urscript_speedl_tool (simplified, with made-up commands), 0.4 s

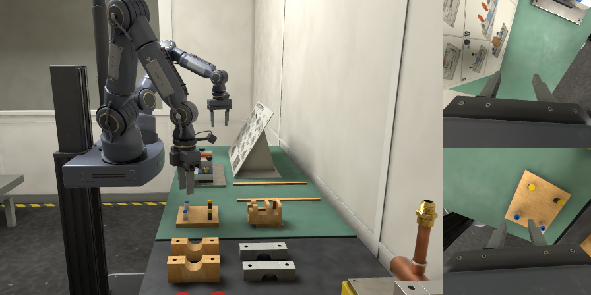R -107 364 985, 0 100 0, 53 0 -85, 41. L -10 287 1662, 0 100 0, -96 0 -27, 60. Base. Camera 449, 0 24 97, 100 0 0

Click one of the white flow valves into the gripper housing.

right: speedl(in_tool([0.002, -0.001, 0.107, 0.00, 0.00, 0.00]), a=5)
right: rq_move(161)
left: speedl(in_tool([0.000, 0.000, 0.000, 0.00, 0.00, 0.00]), a=5)
left: rq_move(117)
set_base([0.000, 0.000, 0.000])
